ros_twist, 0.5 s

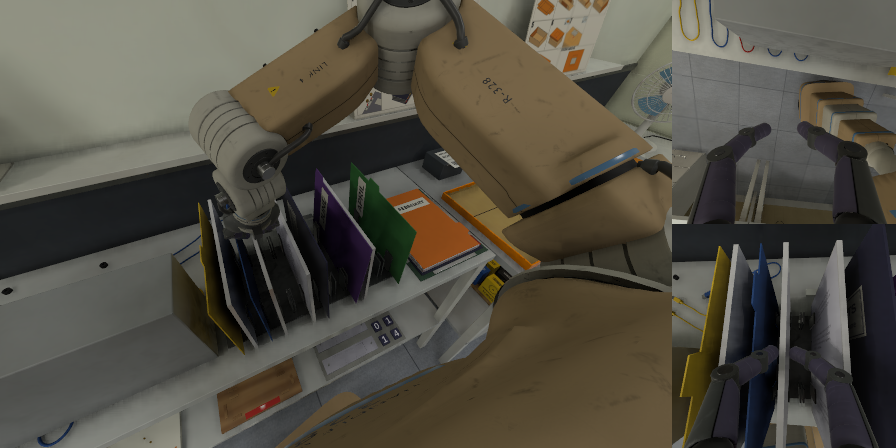R 472 -119 210, 51 -2 -86, -20 -98 -9, 11, tips 0 -14 146, 0 14 146. L 319 411 347, 0 0 -100, 0 -100 0, 30, tips 0 24 146, 0 -23 147. Base. Head -37 46. Camera 84 -46 605, 56 -42 -72, -60 -80 0

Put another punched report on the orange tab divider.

right_twist: {linear: {x: -0.001, y: 0.000, z: -0.008}, angular: {x: 0.00, y: 0.00, z: 0.00}}
right_gripper: {position: 0.000}
right_thumb: {thumb_x: 0.000, thumb_y: 0.045, thumb_z: -0.023}
right_index: {index_x: 0.000, index_y: -0.060, index_z: -0.036}
left_twist: {linear: {x: -0.001, y: 0.000, z: 0.000}, angular: {x: 0.00, y: 0.00, z: 0.00}}
left_gripper: {position: 0.030}
left_thumb: {thumb_x: 0.000, thumb_y: 0.000, thumb_z: 0.000}
left_index: {index_x: 0.000, index_y: 0.000, index_z: 0.000}
cmd_vel: {linear: {x: 0.000, y: 0.000}, angular: {z: 0.000}}
head: {pan: 0.00, tilt: 0.00}
